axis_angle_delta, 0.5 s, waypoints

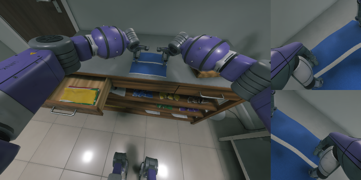R 707 -113 816, 4 0 -100, 100 0 4, 38, tips 14 20 124, 21 72 125, 4 75 125, -13 72 121. L 713 72 815, 4 0 -100, -100 5 -4, 37, tips 15 -21 124, 21 -72 125, 4 -75 125, -13 -72 122. Base. Head 8 56. Camera 176 10 1224, 55 8 -83, 14 -99 0

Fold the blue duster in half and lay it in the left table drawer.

right position: 0.1 -0.1 -0.3; rotation: 0.15 -0.99 0.01 1.0; gripper: 3.4; thumb: 0.1 -0.1 0.0; index: 0.0 -0.5 0.0; middle: 0.0 -0.6 0.0; ring: 0.0 -0.5 0.0
left position: 0.1 0.1 -0.2; rotation: -0.30 -0.95 -0.01 1.2; gripper: 0.4; thumb: 0.1 -1.7 -0.3; index: -0.1 1.0 -0.2; middle: 0.0 0.7 -0.1; ring: 0.0 0.6 0.0
base: 0.0 0.0 0.0
head: -0.1 -0.1
